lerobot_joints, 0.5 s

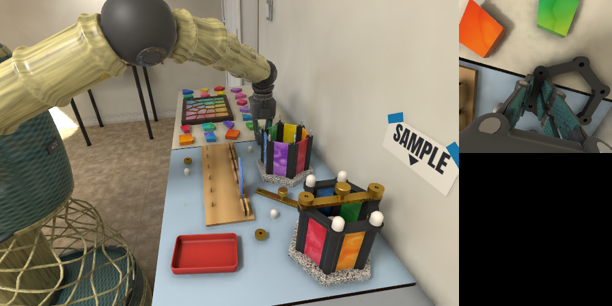R joints 114 3 51 74 -53 -65 -36, 838 125 20, 0 0 -100, 100 1 0, 18. Torso joints 501. Camera 650 -689 480, 7 84 -53, 99 -11 -5
{"j1.pos": 113.7, "j2.pos": 2.6, "j3.pos": 50.9, "j4.pos": 73.9, "j5.pos": -53.1, "j6.pos": -64.9, "j7.pos": -36.2, "grip.pos": 17, "t1.pos": 501.4}

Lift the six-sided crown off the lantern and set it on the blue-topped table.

{"j1.pos": 113.7, "j2.pos": 2.6, "j3.pos": 50.9, "j4.pos": 73.9, "j5.pos": -53.0, "j6.pos": -64.9, "j7.pos": -36.2, "grip.pos": 32, "t1.pos": 501.2}
